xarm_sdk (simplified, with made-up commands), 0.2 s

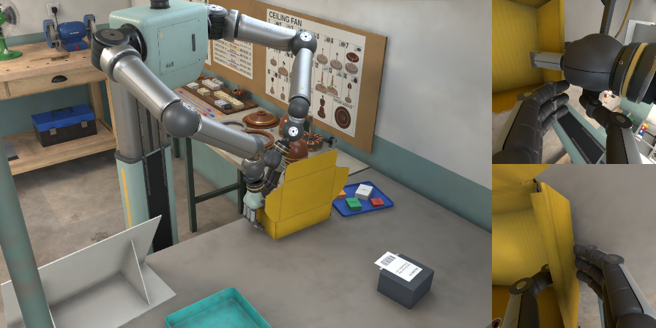R 482 -8 826, 6 12 -99, -37 -92 -13, 14, tips 0 -24 144, 23 7 145, 0 8 145, -23 9 145. L 437 28 934, -24 -57 -79, -31 -73 62, 15, tips 0 17 145, 23 -16 146, 0 -16 146, -23 -16 147. Base. Camera 1298 -1147 1834, -53 69 -48, 79 61 0
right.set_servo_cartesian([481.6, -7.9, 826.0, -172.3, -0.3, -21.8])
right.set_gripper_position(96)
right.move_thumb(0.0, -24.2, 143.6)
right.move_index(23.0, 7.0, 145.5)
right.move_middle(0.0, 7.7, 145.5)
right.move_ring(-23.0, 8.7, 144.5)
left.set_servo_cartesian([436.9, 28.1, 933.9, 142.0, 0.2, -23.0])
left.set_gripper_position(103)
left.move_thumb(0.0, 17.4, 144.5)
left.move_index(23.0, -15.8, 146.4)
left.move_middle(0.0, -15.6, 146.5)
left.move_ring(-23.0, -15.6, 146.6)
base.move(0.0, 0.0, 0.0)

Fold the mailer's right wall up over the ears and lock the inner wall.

right.set_servo_cartesian([485.2, -3.0, 826.1, -171.6, -0.3, -19.8])
right.set_gripper_position(0)
right.move_thumb(0.0, -19.2, 142.6)
right.move_index(23.0, 4.0, 144.5)
right.move_middle(0.0, 4.7, 144.5)
right.move_ring(-23.0, 6.7, 144.5)
left.set_gripper_position(105)
left.move_thumb(0.0, 18.1, 144.6)
left.move_index(23.0, -15.3, 146.4)
left.move_middle(0.0, -15.0, 146.5)
left.move_ring(-23.0, -15.8, 146.6)
